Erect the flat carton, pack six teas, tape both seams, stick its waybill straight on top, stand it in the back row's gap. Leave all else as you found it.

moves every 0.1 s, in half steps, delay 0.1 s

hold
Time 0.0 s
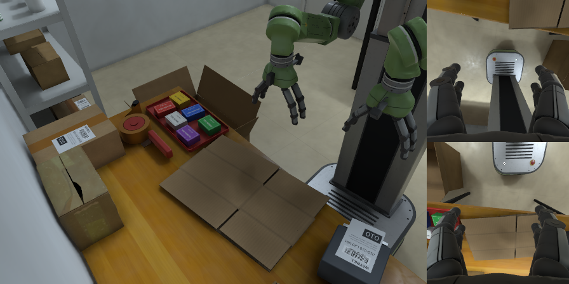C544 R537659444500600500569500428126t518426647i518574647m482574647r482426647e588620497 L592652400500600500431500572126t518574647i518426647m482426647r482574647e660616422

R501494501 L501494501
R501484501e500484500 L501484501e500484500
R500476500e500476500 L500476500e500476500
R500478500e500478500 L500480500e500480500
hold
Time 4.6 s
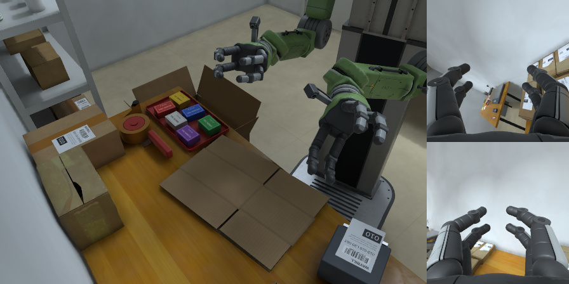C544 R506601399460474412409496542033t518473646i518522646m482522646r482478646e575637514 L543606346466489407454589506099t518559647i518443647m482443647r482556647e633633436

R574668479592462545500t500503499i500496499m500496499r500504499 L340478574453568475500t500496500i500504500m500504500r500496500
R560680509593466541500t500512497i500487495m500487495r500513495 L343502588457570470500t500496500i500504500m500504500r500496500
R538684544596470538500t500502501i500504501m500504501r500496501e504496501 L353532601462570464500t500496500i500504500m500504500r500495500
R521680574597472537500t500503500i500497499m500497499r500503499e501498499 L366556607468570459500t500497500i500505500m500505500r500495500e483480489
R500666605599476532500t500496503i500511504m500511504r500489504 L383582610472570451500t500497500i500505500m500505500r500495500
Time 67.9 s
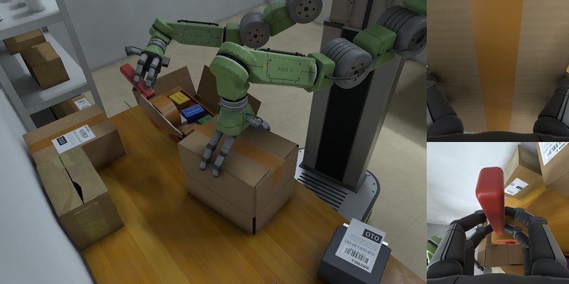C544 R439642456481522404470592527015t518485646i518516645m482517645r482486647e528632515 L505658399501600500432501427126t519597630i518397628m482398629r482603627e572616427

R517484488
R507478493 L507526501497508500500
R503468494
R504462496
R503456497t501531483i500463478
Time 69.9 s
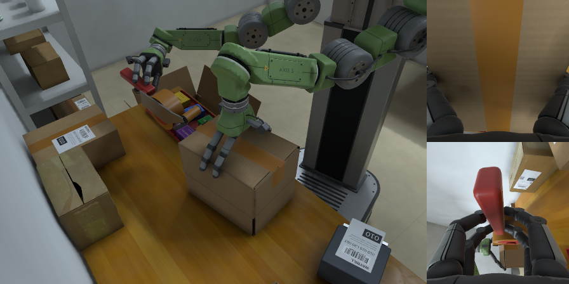C544 R436638457485506401492599508015t518485646i518516645m482518645r482486647e522631515 L505658398501600500430501428126t519597630i518397628m482398629r482603627e572616427

R467466521510502512500
R490486505
R501498499499500499500
hold
hold
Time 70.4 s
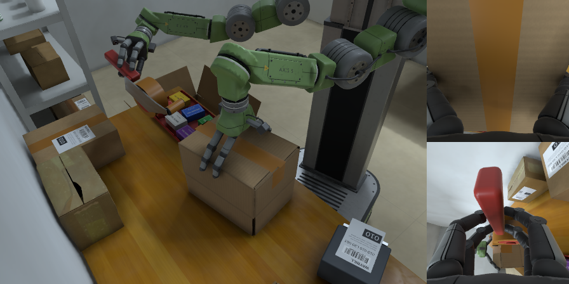C544 R428631462484513402481597516015t518485646i518516645m482518645r482486647e515626517 L505658398501600500430501428126t519597630i518397628m482398629r482603627e572616427

R501498499
hold
R501498496
hold
R500498497
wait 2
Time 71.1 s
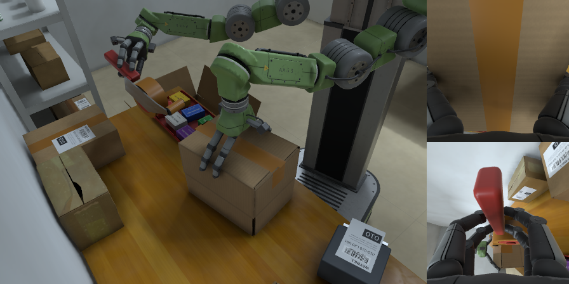C544 R428631462484513402482597516015t518485646i518516645m482518645r482486647e515626517 L505658398501600500430501428126t519597630i518397628m482398629r482603627e572616427

hold
R504506496521498501500 L506520505t500499501i500504504m500504503r500496504
R507514493545496504500 L506518505t500499500i500500501m500500501r500500501
R510516490560494507500 L506514505t500501499i500501500m500499499r500500501
R510516490561490508500 L506506505t500501499i500502502
R510516490560486509500 L506488503
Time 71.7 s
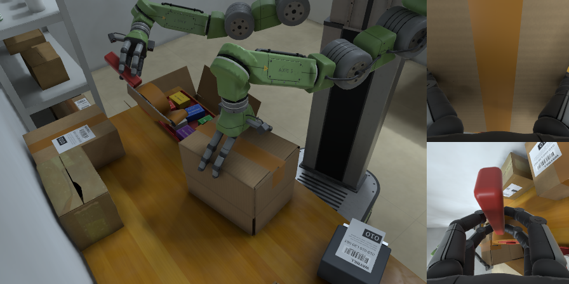C544 R429634461486538409478589541015t518485646i518516645m482518645r482486647e514623516 L505658398501600500430501429126t519597629i518393625m482395626r482608623e573616427

R510516490558484508500 L506468503m500501501
R511516491557480510500 L504438501i500502502r500494505
R511512491557476510500 L504420501499498501500t499497503i500505503m500503502r500493504
R512516490555472508500 L511438497503476503500t499491508i500511506m500510506r500489506
R511518488555468508500 L518470490507450504500t500488510i500513508m500513508r500488507
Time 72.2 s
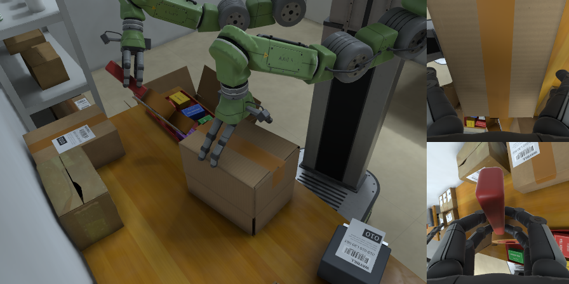C544 R430640459492576436463558573015t518485646i518516645m482517645r482486647e509615508 L505649399501600499429500429126t519598628i518397628m482398628r482603629e572609428

R511520488554466507500e473480447 L519490485510438507500t500489509i500513508m500513508r500487508
R510518487551464507500 L519492482510434507500t500489508i500512509m500512508r500488509
R511518486551460507500 L519492485511434505500t500490507i500512508m500512508r500488508
R512520487550456506500 L521492487513434504500t500489507i500512508m500511508r500488508
R512526490547454503500 L521492487516434504500t500491504i500514506m500511506r500486506
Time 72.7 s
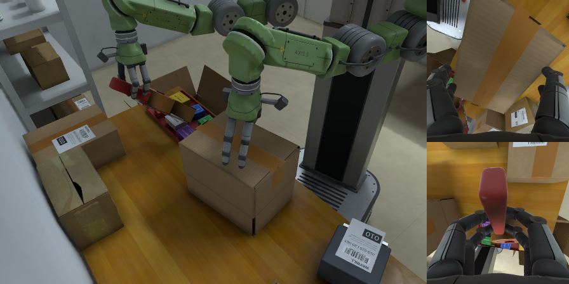C544 R433647457498598482434512574015t518485646i518516645m482517646r482486647e503609494 L509642395495600506475505403126t518581643i518416641m482416641r482584641e578605425

R512530490545454501500 L522492485516434504500t500492502i500513504m500513504r500487504
R512534490542452502500 L521492487516434501500t500493500i500512501m500514501r500488501
R512538490540450499500 L519492485517436499500i500511500m500512500r500489500
R512542490537448499500 L519492485518436498500t500497500i500511500m500511500r500489500e524460492
R514544488535446498500t501528485i499460477m499462478r499539475e514536464 L521492487520436499500t500496500i500512500m500512500r500489500e527458492
